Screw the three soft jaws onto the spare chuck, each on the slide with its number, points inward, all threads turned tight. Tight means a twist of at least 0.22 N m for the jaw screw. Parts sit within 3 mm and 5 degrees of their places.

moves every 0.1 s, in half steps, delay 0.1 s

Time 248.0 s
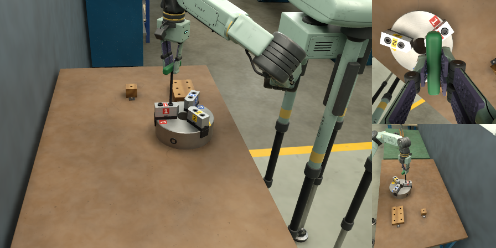C533 R494615506500600500408500540017e557578447

R500500500500442500500
R500506500500472500500
R500512500
R500510500
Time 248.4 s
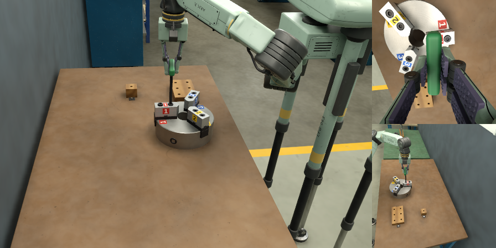C533 R493615506500600500400500495017e558577447

hold
hold
R500502500500550500500
R500502500500598500500e461558482
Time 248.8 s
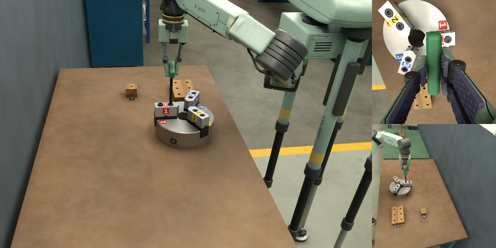C533 R493616506500600500400500495017e558577447

R501502498500620500500
R501502498502622501500e474542490
R501502498500624500500e495512496
R501502498500624500500e499506498
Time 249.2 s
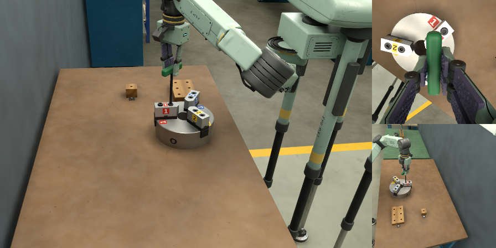C533 R494616506500600500425500566017e552588444

R501502498500624500500e499506498
R499502498500622500500e501502498
R499502498500622500500e502498501
R499502498500624500500e504496501
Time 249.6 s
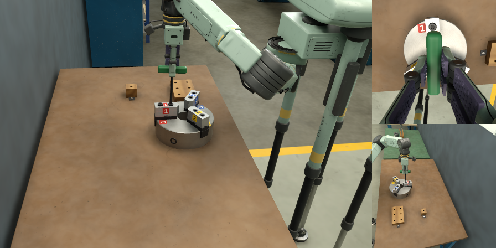C533 R494616505500600500504500600017e551588444

R499502498500622500500e504496501
R498502499499624502500e498502499
R496502499499624502500e498502499
R496502499500626500500e502496501
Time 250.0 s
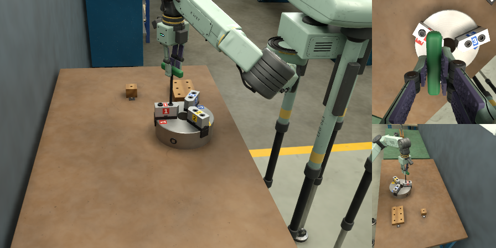C533 R494617505500600500579500561017e552588444

R496502499500622500500e499498502
R498502501499622502500e494508500
R498502501499624502500e496504501
R498502501499624502500e504494501
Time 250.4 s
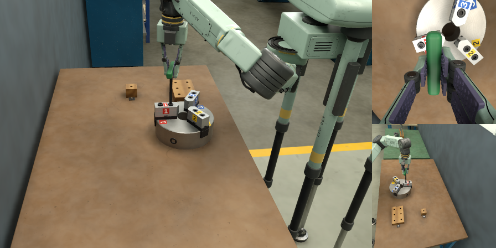C533 R493617505500600500597500476017e551588444

R498502501500624500500e499496502
R498502501499624502500e498500501
R499502502499624502500e498502499
R499502502499622502500e500500500
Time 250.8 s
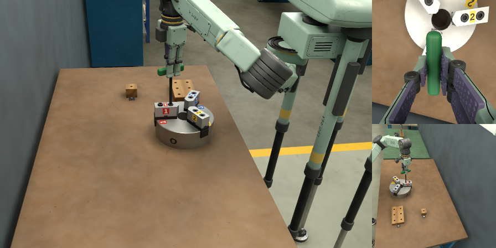C533 R493617505501600500543500410017e551588444

R499502504499622502500e488516499
R499500502500612500500e482524499
R499494502500568500500
R500488500502508501500e506490502
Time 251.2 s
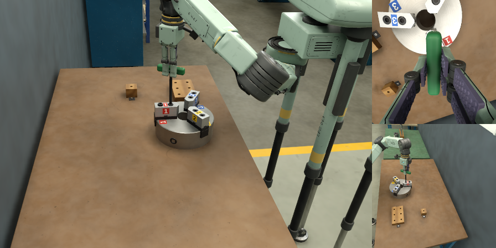C533 R493617506500600500460500409017e549590444

R500486500499446502500e525460505
R501492498501404502500e541444508
R499498498500384500500e544440513
R499500498502384501500e532458512
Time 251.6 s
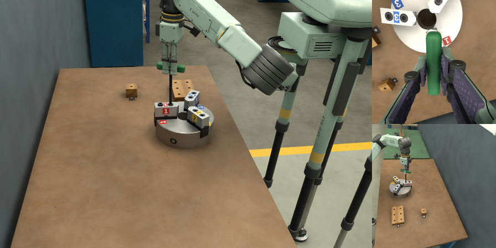C533 R493615506500600500485500401017e553584445

R501500498502384501500e513486504
R501500498500382500500e508494500
R501500498500384500500e502498501
R501498498500382500500e499504498
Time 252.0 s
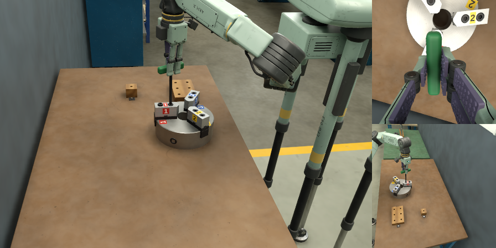C533 R493615505500600500564500423017e557579447

R502498499500382500500e501502498
R502500499500384500500e502500501
R502500499500382500500e504496501
R502500501500380500500e502500499
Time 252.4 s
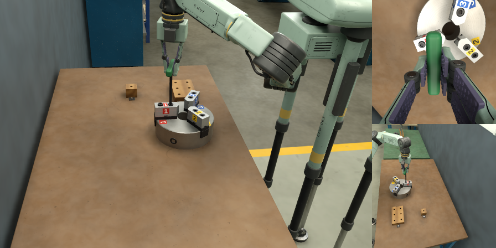C533 R493615505500600500600500495017e557579446

R502500501500382500500e499504498
R502500501500382500500e497508497
R502498501500382500500e502498501
R501500502500382500500e504494501
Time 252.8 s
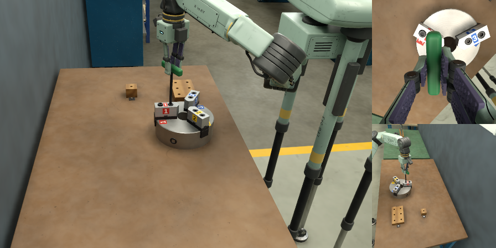C533 R494615505500600500569500572017e557579446

R501500502500382500500e500500500
R501500502500382500500e498502499
R499500502500384500500e498502499
R499498502500380500500e498500499
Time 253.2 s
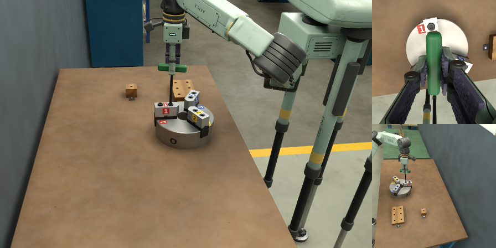C533 R494615505500600500492500600017e558579446

R499500502500382500500e500498500
R499500502500382500500e500498500
R499500502500380500500e499500502
R499498502500386500500e496504499
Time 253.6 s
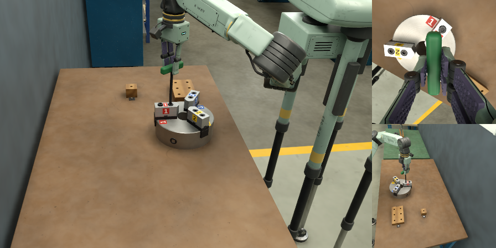C533 R494615506500600500420500560017e557578447

R498498499500414500500e501496502
R498500499500442500500
R500508500500472500500
R502512501500490500500
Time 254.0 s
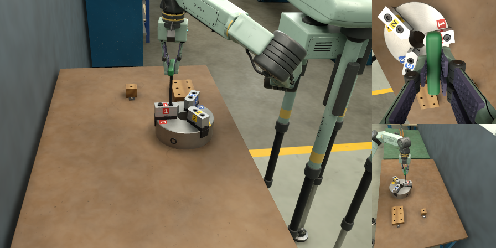C533 R493615506500600500400500501017e558577447

R500510500
R500504500
hold
hold
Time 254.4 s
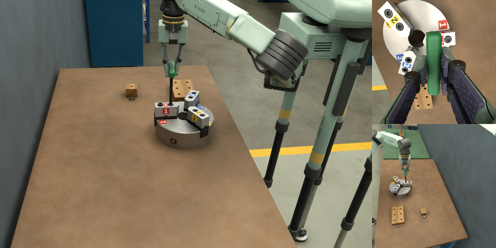C533 R493617506500600500400500496017e559577447

R500502500500550500500
R500502500500598500500e462558480
R501502498500620500500
R501502498502624501500e472546488
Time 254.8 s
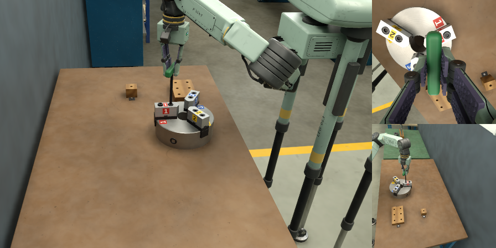C533 R494617506500600500408500540017e555582445

R501502498500622500500e495512496
R501502498500624500500e499508498
R501502498500622500500e501504498
R499502498500624500500e502500499
